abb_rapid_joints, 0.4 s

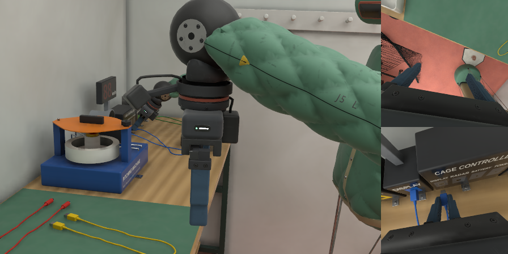R joints 105 72 -122 87 -104 39 33, 870 -689 53, 59 -8 -80, -14 -99 0, 16. L joints -30 92 53 111 99 -110 24, 561 628 332, 0 0 -100, 0 -100 0, 110. Torso joints 608. Base. Camera 556 1166 572, 4 -96 -26, -100 -5 3
T_ROB_R: MoveAbsJ [105.1,71.9,-121.9,87.4,-104.1,39.3,32.9], vmax, fine, tool0;
T_ROB_R: g_MoveTo 15.6;
T_ROB_L: MoveAbsJ [-30.3,91.6,52.9,111.1,99.5,-110.1,24.0], vmax, fine, tool0;
T_ROB_L: g_MoveTo 110.0;
Set_torso [607.5];
Set_base [0.0,0.0,0.0];

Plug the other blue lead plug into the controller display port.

T_ROB_R: MoveAbsJ [104.6,70.8,-121.5,85.8,-103.0,39.2,32.0], vmax, fine, tool0;
T_ROB_R: g_MoveTo 0.0;
Set_base [-0.1,0.0,0.0];
